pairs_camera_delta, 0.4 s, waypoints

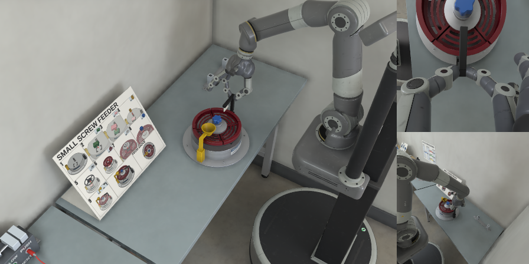R 142 -155 1823, -20 79 58, -84 -45 32, 5, tips 0 -16 175, 30 94 177, 0 12 177, -30 97 176. Base. Camera 1415, 0 -68 -74

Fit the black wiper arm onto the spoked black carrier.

position x=-2 y=+6 z=+8 rotation rx=-0.2 ry=+0.0 rz=+0.0 grip=-5 thumb thumb_x=+0 thumb_y=+21 thumb_z=-10 index index_x=+0 index_y=+0 index_z=+0 middle middle_x=+0 middle_y=-33 middle_z=-18 ring ring_x=+0 ring_y=+0 ring_z=+0 | base forward=+0 left=+0 turn_left=+0.0
